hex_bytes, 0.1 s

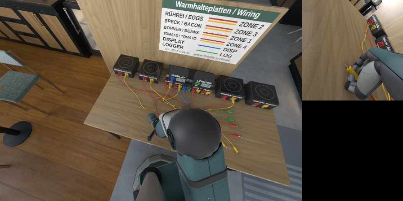R 18 783 248, 14 99 9, -49 -1 87, 1, tips 17 35 105, 19 58 106, 6 44 67. Base. Head 75 62. Camera 1579, 0 88 47, 100 0 0

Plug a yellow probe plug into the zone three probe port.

80B7FE8028148DE946FFF7FE7EC8027FB80C8078008007F4800800800800800
